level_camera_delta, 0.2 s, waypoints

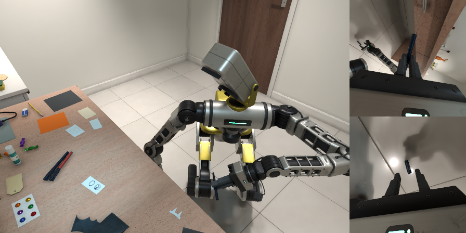R -59 1329 746, 0 100 0, -87 0 -50, 38. L 147 720 535, -87 50 0, -50 -87 1, 9. Camera 1411, 0 60 80, 100 1 0

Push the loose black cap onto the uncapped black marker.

R499509502500500500495 L500500500500500500492
